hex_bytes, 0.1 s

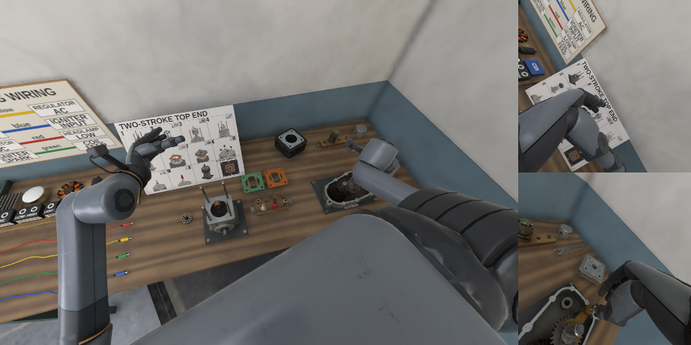R 414 595 394, 7 100 -1, 87 -6 50, 15, tips 17 31 124, 25 62 125, 6 63 124, -13 40 66. L -240 382 367, 63 10 77, 74 -40 -55, 96, tips 17 13 122, 29 -106 123, 6 -107 125, -18 -107 121. Base. Camera 739, 0 83 55, 100 0 0

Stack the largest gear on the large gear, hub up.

800800800800800800CAD7FD7C780680D85A81A8007CC7DA800800800800800800800800800000800800800800800800800800800800800800800800800
